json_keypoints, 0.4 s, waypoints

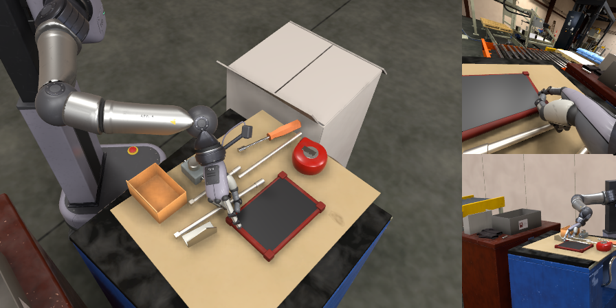R 478 -586 19, 47 -9 -88, -21 -98 -1, 0, tips 27 66 79, 26 93 102, 5 34 53, -8 31 50. Camera 427 -1079 841, 4 61 -79, 100 -5 1
{"arm": {"points": [421.4, -575.3, 124.5, 479.7, -576.6, 19.2, 475.5, -596.1, 19.0], "thumb": [27.3, 65.7, 79.5], "index": [25.7, 92.8, 101.6], "middle": [4.6, 33.7, 53.5], "ring": [-8.1, 31.1, 49.5]}}

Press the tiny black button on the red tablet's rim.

{"arm": {"points": [419.9, -576.0, 146.7, 478.0, -576.8, 41.2, 473.7, -596.3, 40.9], "thumb": [27.1, 65.5, 79.4], "index": [23.2, 92.0, 102.3], "middle": [4.6, 34.3, 53.4], "ring": [-8.1, 31.3, 50.0]}}
